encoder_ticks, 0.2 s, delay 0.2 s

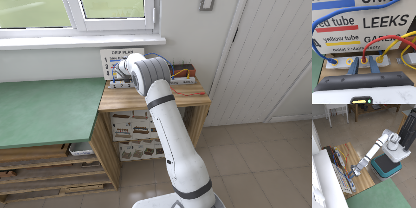R joints -15 44 72 -33 25 45, 845 159 62, 69 -6 -73, -7 -100 1, 30. Torso joints 307. Camera 6 134 566, 73 -14 -66, -19 -98 0
1876,2554,2870,1672,2335,2555,30,307

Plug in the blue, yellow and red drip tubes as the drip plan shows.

1874,2524,2905,1663,2331,2566,30,307
